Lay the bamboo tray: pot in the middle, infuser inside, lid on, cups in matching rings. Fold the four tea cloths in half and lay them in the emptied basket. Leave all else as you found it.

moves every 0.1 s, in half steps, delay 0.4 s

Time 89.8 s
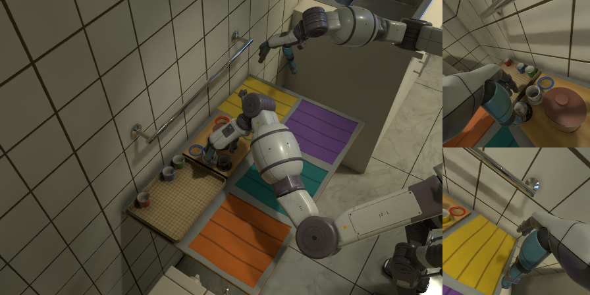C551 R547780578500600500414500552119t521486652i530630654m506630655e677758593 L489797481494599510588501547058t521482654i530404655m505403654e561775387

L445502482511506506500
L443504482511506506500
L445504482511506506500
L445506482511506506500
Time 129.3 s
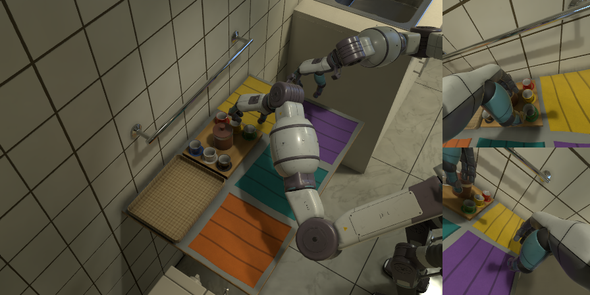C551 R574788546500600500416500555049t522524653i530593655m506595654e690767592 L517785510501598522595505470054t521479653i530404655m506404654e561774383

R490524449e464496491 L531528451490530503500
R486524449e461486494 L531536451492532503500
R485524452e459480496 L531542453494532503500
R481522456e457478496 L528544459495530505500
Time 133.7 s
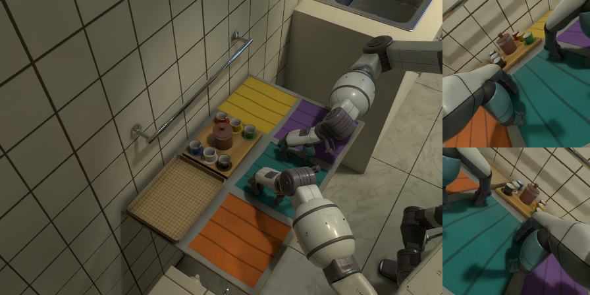C551 R559817487500600500408500539055t521520653i530596655m506596654e645768576 L530815449500600500571500430054t521479653i530404655m506404654e591770323

L500508500t500501500
R500506500
hold
hold
Rt500500501 Lt501501500
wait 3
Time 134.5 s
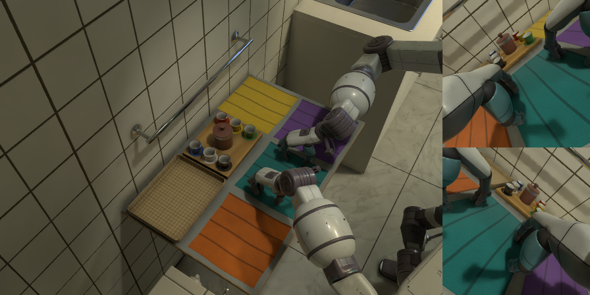C551 R559817487500600500408500539055t521520653i530596655m506596654e645768576 L530816449499600500571501430055t521480653i530405655m506404654e591770323

R500506500500500498500 Lm501499501
Rt500501499 Lt501500500
Rt500506499i500496500m500499500 L500508500500500498500t501494500i500504500m500502500
Rt501511498i500493499m500497499 L500508500t501488499i500508499m500504499
Rt501514498i500491499m500496499 Lt501484498i500510498m500505499
Rt501518497i500486498m500493499 L500506500t501478496i500513498m500508499
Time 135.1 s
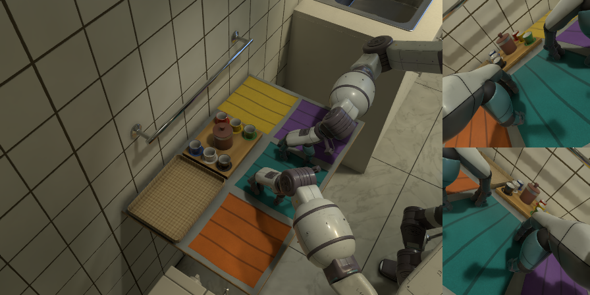C551 R559817487501600500408501539055t521521654i530596655m506596654e644768576 L530816449499600500571501430055t521480653i530405655m506404654e591770323

R500506500t501514497i500486498m500494499 L498506500m500507499
Rt501513497i500485497m500493499 Lt501486497i499508499m500508499
Rt499487503i500501501m500500502 Lt500496500m500507500
R500500500500500500500i500506502 L500500500500500500500t500501501i500501500m500506500
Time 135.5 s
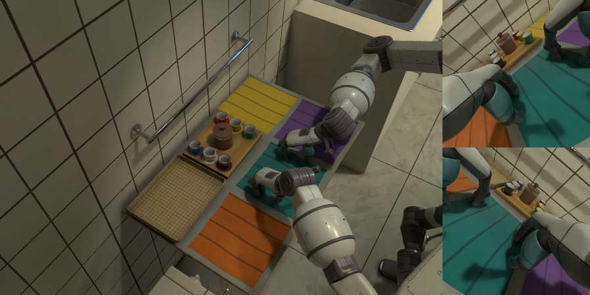C551 R559817487500600500408500539040t522532652i530593654m506593653e644768576 L530816449500600500571500429041t522472652i530413653m506408654e591770323

Ri500508502 Lt500501501i500501500m500506500
Ri500507501 Lt500499500i500502500
Rt500495501i500505501m500501500 Lt500497500i500503500m500504500
Rt500495501 Li500503500
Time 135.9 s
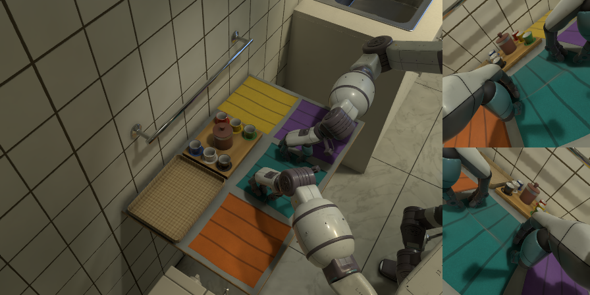C551 R559817487500600500408500539027t522538651i530583653m506587654e644769576 L530816449500600500571500429016t523455650i529423652m506414653e591770323

Rt500494501 Lt500499500
Rt500495500 Lt500499500i500502500m500502500
Rt500495500i500502500 Lt499500501i500501501
Rt500497500i500499500m500498500 Lt499501501i500500501
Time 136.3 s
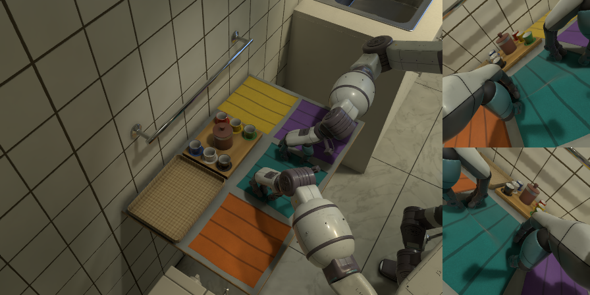C551 R559817488500600500408500539039t522530653i530590655m506588655e644768576 L530816449500600500571500429012t523455650i529425652m506420653e591770323

R500504500t500502500i500497500m500499500 L500504500t499505502i500496501m500499501
Rt500509499i500494499m500498499 Lt499510502i500493501m500496501
R500506500t501514498i500491498m500497499 Lt499512502i500491501m500495501
Rt500501500i500498499m500499500 Lt499512501i500492501
R502506498i500499500 Lt499510501i501493501m500496501
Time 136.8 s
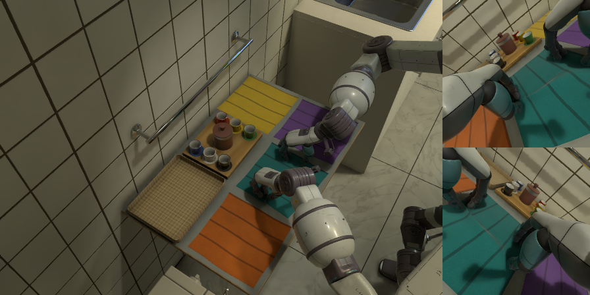C551 R559817488500600500408500539044t521525653i530590655m506589655e644768576 L530816449500600500571500429009t522454651i529427653m506422653e591770323

R502506498 L500506500t500509501
Rt499495501 Li501495501m500497501
Rt500500501i500498500m500498500 L500508500t500499501i500499501m500501501
Rt500503500i500495500m500495500 Lt500496501i500502501m500504501
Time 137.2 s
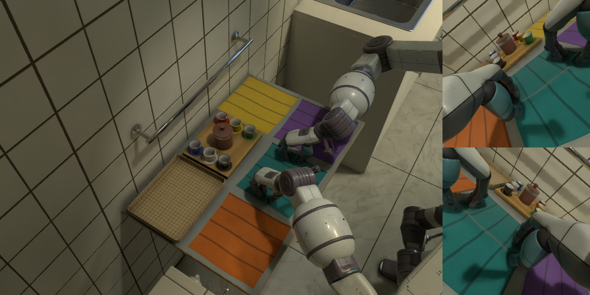C551 R559817488499600500408500539031t522535652i530587654m506586654e644768576 L530816449500600500571501429023t521463652i529420654m506419654e591770323

Li500503501
R500508500t500504500i500498500m500495500 Lt500495500i500505500m500505500
Ri500499499m500495500 L500508498t500493500i500506500m500500499
Rt500503500m500495500 Li500507499
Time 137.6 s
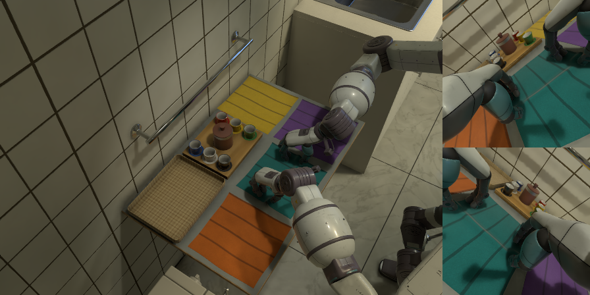C551 R559817488500600500408500539035t522532653i530587655m506587654e644768576 L530816449500600500571501429029t521467653i530418654m506418654e591770323

Rt500504500i500499500m500495500 Lt500493500i500506500
R500506500i500501500m500495500 L498508500t500492499i500505500
Rt500504500m500495500 Lt500492499i500505500
Rt500505500m500494500 Lt500491499i500506500
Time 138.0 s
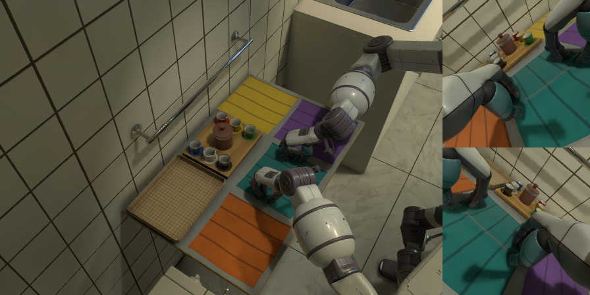C551 R559817488499600500408499539028t522535653i530587655m506580654e644768576 L530816449499600500571501429022t521464654i530423655m506420655e590770323

Rm500500499 L496506501t500490499i500506500
Rt500506499 Lt500490499i500506500
Rt500506499 Lt500491498i500506499
L498508502t500491499i500505499
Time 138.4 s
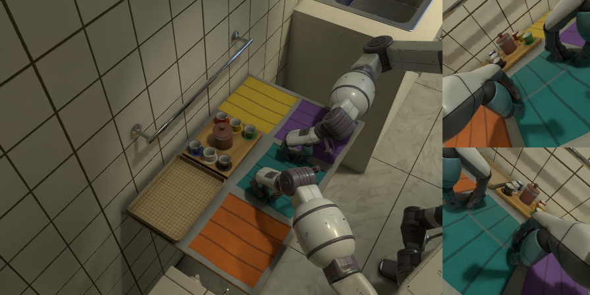C551 R559817487500600500408500539024t522536654i530587654m506576655e644768576 L530816449500600500571500429016t521461654i530429655m506419654e590770323

Rt500505500 Lt500492499
Lt500492499
Rt500506499 Lt501492497i499503499m500501500
Rt500507499 Lt502480493i499511496m500505499
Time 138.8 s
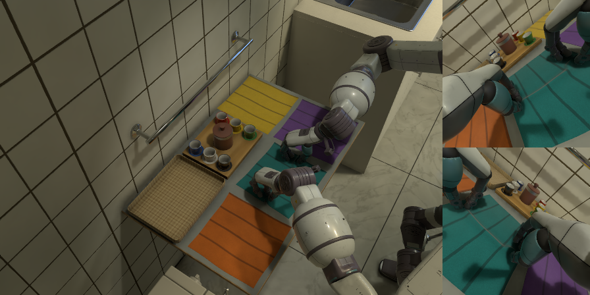C551 R559817487500600500408500539021t522540653i530587654m506576654e644768576 L530816449500600500571500429006t521454654i530436655m506419654e590770323

Rt500507499 Lt504470487i499518492m500508497
Rt500507499 L498506500t504467486i499521490m500509497
R496506503t500508499 L498506500
Rt500509498 Lt506478490i495514493
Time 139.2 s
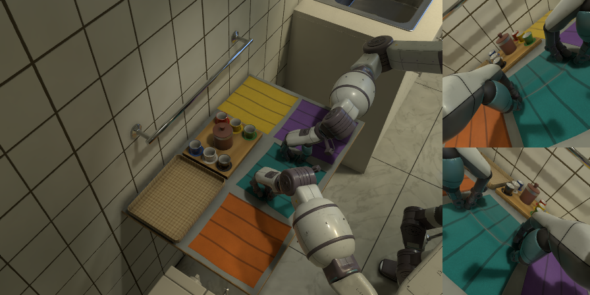C551 R559817487500600499408501539020t521541654i530587654m506576654e644768576 L530816449500600500571500429003t521452655i530437655m506419654e590770323

Rt500508499 L498506500t508478490i498516492
Rt500508499 L498508500
hold
Rt500508499
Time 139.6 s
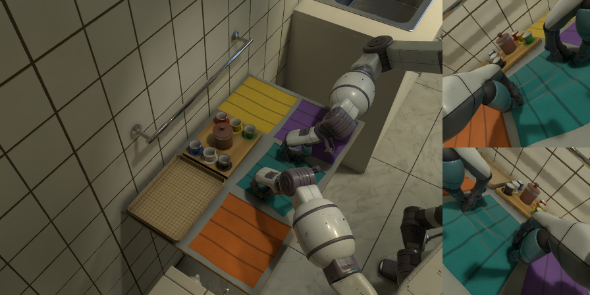C551 R559817487501600499408501539017t521544654i530587654m506576654e644768576 L530816449500600500571500429000t516440650i530442653m505425652e591770323

Rt501512496i500495499m500498499
Rt502523491i500488497m500494498
Rt504530486i500482495m501491496
Ri500485496 L500508500
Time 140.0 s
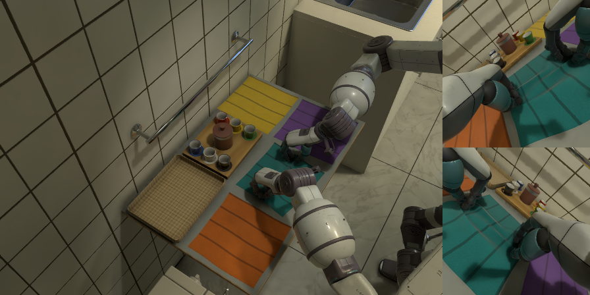C551 R559817487500600499408501539014t521548654i530587654m506576654e644768576 L530816449499600500571501429000t516439650i531443653m505424653e591770323

R498504500
R498506500
hold
R498506502m500492497
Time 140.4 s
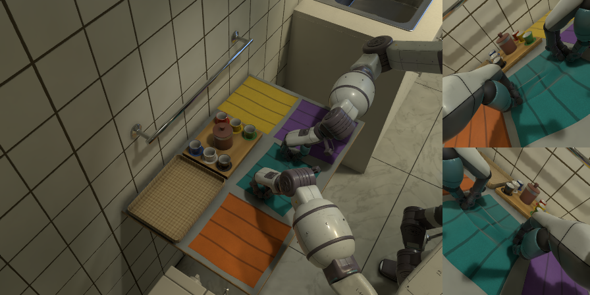C551 R559817487500600500408500539000t522560650i530581653m506574653e644768576 L530816449499600500571501429000t516439650i531443653m505423653e591770323

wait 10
R498508500
hold
R498506502
hold
hold
hold
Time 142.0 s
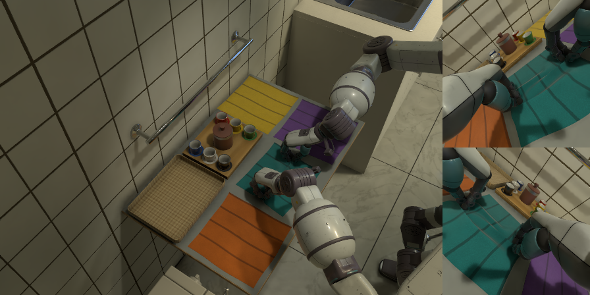C551 R559817487500600500408500539000t523561650i530580653m506574653e644769576 L530816449499600501571501429000t516439650i531443653m505423653e591770323

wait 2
R498504500 L500504502
R498500500 L500500500
R498492502 L498492500
R500486502 L498486502
R500482500 L500482502
R500480500 L502480500
R500480500 L500480498
R500484500 L498484500
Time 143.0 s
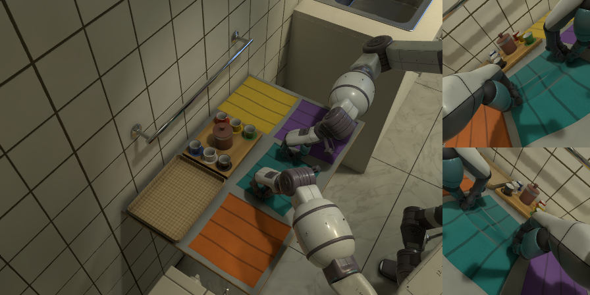C551 R559816488500600500408500539000t523561650i530580653m506573653e644768576 L530815449500600500571501429000t516439650i531443653m505423653e591770323

R500490500 L498488500
R500494500i499488496 L498492500
R500496500
hold
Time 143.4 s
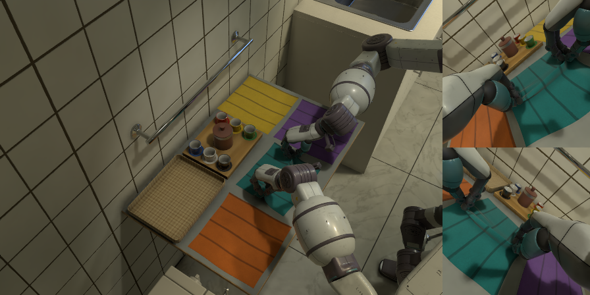C551 R559812488500600500408500539000t523562650i530580653m506573653e643766577 L530811449500600500571500429000t516439650i531443653m505423653e590769323

hold
hold
hold
hold
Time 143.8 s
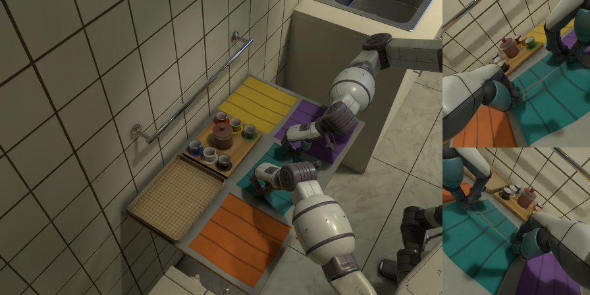C551 R559810488500600500408500539000t523562650i530580653m506573653e643766577 L530809449500600500571500429000t516438650i531443653m505423653e589768323

hold
hold
hold
hold
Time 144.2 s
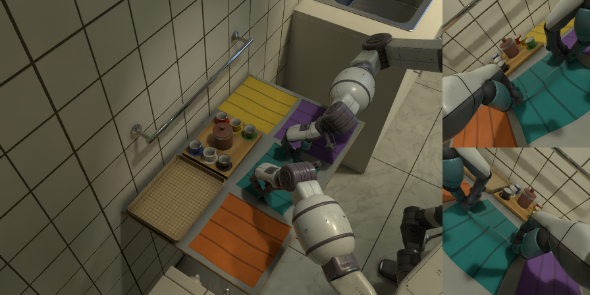C551 R559810488500600500408500539000t523562650i530580653m506573653e643766577 L530810449500600500571500429000t516438650i531443653m505423653e589768323

hold
hold
hold
hold
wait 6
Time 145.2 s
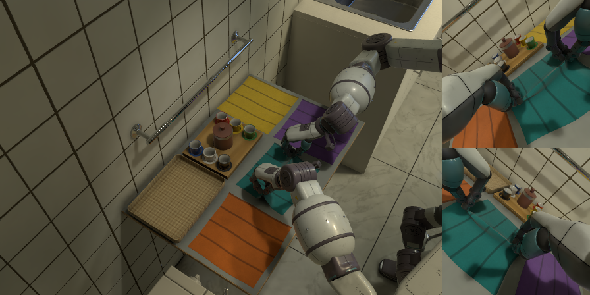C551 R559810487500600500408500539000t523562650i530580653m506573653e643766577 L530810449500600500571500429000t516438650i531443653m505423654e589768323

hold
hold
hold
hold
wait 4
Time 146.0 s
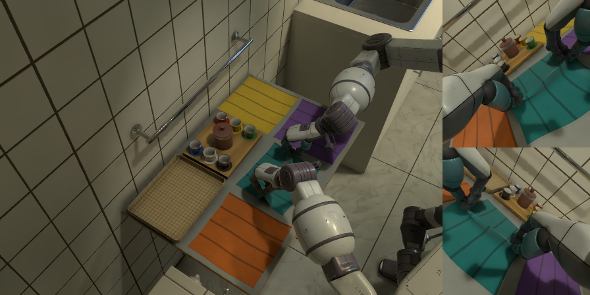C551 R559811487500600500408500539000t523562650i530580653m506573653e643766577 L530810449500600500571500429000t516437649i531443653m505423654e589768323

hold
hold
hold
hold
hold
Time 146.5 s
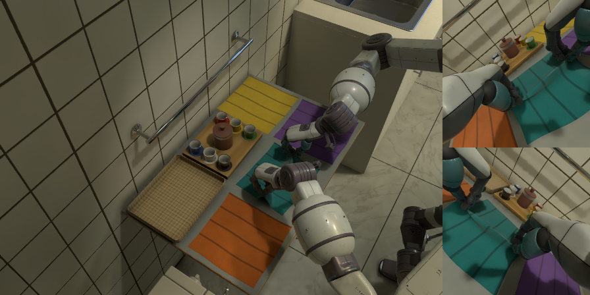C551 R559811487500600500408500539000t523562650i530580653m506573653e643766577 L530810449500600500571500429000t516437649i531443653m505423654e589768323

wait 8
R500494500 L500494500
R500486500500500502500 L500484500500500502500
R498474500503500504500 L500474500503500504500
R498468500503500504500 L500468502503500504500
R498462500503500504500e485468506 L498464502503500504500
R498462502505500503500e477452511 L498462502503500504500
R498460502505500505500e481458509 L498460500503500504500
R500462500503500504500e487472506 L498460500503500504500
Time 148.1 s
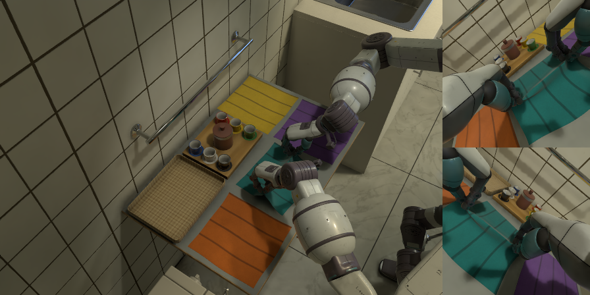C551 R559808488499600500408499539000t523562650i530580653m506573653e642764577 L530806449498600501571502429000t516437649i531443653m505423654e589767323

R498460500503500504500e483460507 L496458501503500506500
R498460500503500504500e479448509 L498460500503500504500
R498460500503500504500e483452509 L498460500503500504500
R500462500503500504500e483452507 L498462502505500503500
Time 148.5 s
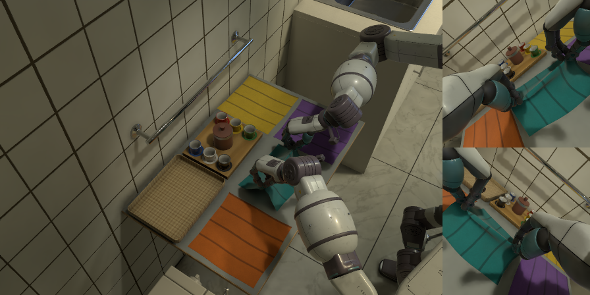C551 R558799488495600503408494539000t523562650i530580653m506573653e638757579 L529799449496600503571505429000t516437649i531443653m505423654e588765322

R498462502505500503500e483446507 L498462502505500503500
R498464502503500504500e486456504 L498464500503500504500
R498470500502500502500 L498470500501500504500
R500480500502500502500 L500480502500500502500
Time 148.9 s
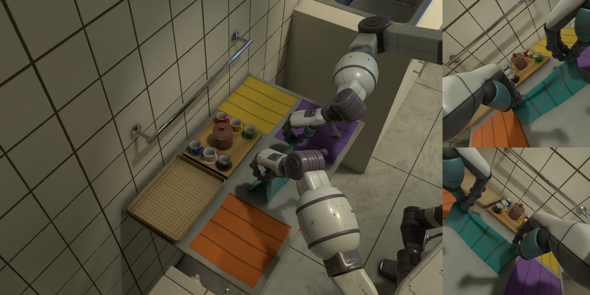C551 R558791488492600505408491539000t523562650i530580653m506573653e635748581 L529790450492600505570509430000t516437649i531443653m505423654e587762321

R498482500e494482501 L498484502502500502500
R500490500e496476503 L498490500
Re498486502 L500494498
hold
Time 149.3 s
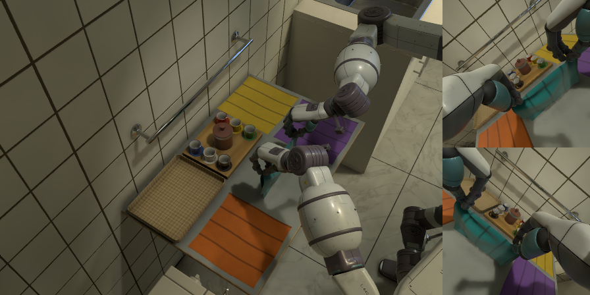C551 R557784489490599507409488538000t523562650i530580653m506573653e632739582 L528782450489599507570512430000t516437649i531443653m505423654e586760321

hold
hold
hold
hold
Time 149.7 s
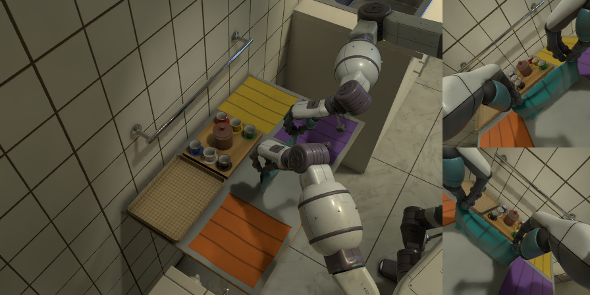C551 R557781489489599508409487538000t523562650i530580653m506573653e631735582 L528779450489599508570514430000t516437649i531443653m505423654e585759321

hold
Rt502515493
Lt509483491i498512493
Ri500488497m500497499
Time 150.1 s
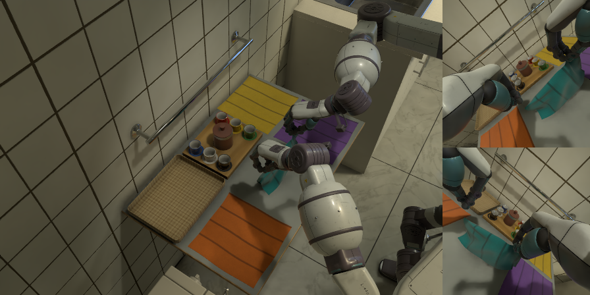C551 R557781489489599508409487538000t523566648i530578652m506571652e631735582 L528780450489599508570514430000t516436649i531443653m506425653e585760321

Lt508485492i498510494m501504498
Rt502514493 Lt506492496i498504498m500502499
Rt502514493i499487496m500498500 Lt504499499i499500500m500499500
Ri499486496 Lt503506502i500496502m500497501
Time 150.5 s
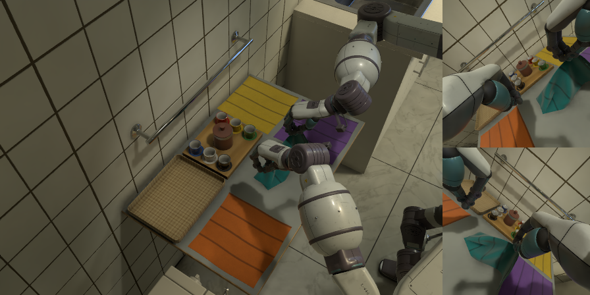C551 R557781489489599508409487538000t523567648i530579653m506568651e631735582 L528780450489599508570514430000t516436649i531444652m506425653e585760321

Rt499487505i500502501m500504503 Lt503509503i501494503m500496501
Rt499484505i500500501m500501503 Lm500497501
Ri500499501m500500503 Lt503507502
Ri500497500m500497501 Li502495502
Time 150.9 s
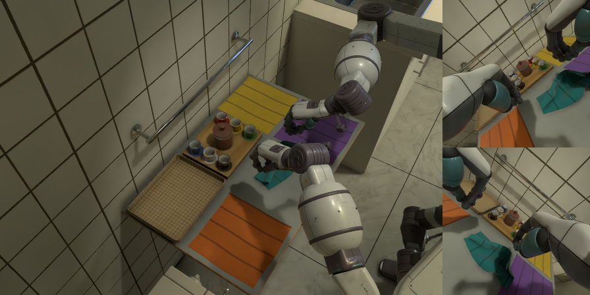C551 R557781489489599508409487538000t523568648i530580653m506567651e631735582 L528780450489599508570514430000t516436648i531443652m506424653e585760321

Ri500496500m500496500 Lt502510503i502492503m500502501
Ri500496500 Lm500504501
Ri500497500 Lm500505500
Ri500496500 Lt501502501m500506499
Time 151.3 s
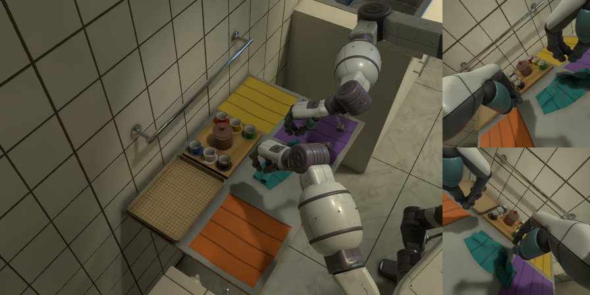C551 R557781489489599508409487538000t522555652i530580654m506568654e631735582 L528780450489599508570514430000t516440649i531442653m506420654e585760321

Ri500496500 Lt502501501i499500500m500506500
Ri500496500 Lt502500501m500505500
Ri500496500 Li498501499m500505500
Rt500496500i500496500m500504500 Lt501503501i499494501
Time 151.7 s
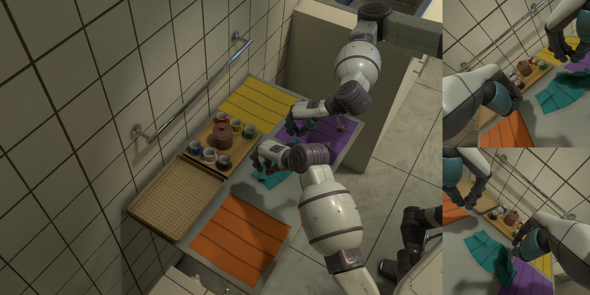C551 R557781489489599508409487538000t522552653i530576654m506565654e631735582 L528780450489599508570514430000t517449651i533435656m506423655e585760321

R500502502498502502500t500493500i500501500m500507500 L501502504t501507501i500492501m500498500
R501506504496506503500t500490500i500505500m500510500 L499506506500498498500t501510500i499490499m500493500
R499510510494510503500t500489500i500509500m500511500 L500512512t501511500i499488500m500490500
R500514514492514503500t500488500i500511500m500511500e507498505 L500514516501496496500t501511500i498490499m500489500
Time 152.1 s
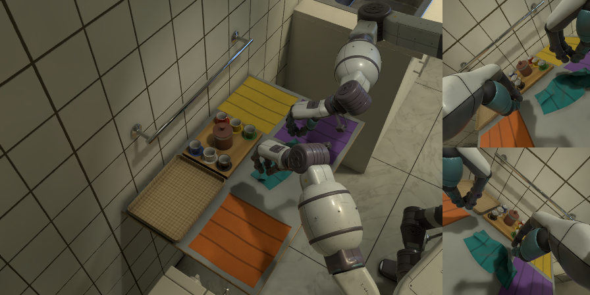C551 R557781489489599508409487538000t522552653i530571654m506564654e631735582 L528780450489599508570514430000t519450652i532435656m506430655e585760321

R500518514492516503500t500488500i500511500m500511500e503482508 L501518518503496493500t501511500i499489499m500489500
R500518514491518505500t500488500i500511500m500511500e505490507 L499518518501496494500t501511500i500490499m500489500
R500518516491518505500t500488500i500511500m500511500 L499520518501494494500t501511500i500489500m500489500
R503520518490518503500t500488500i500511500m500511500 L499518518501494494500t500511500i500489500m500489500
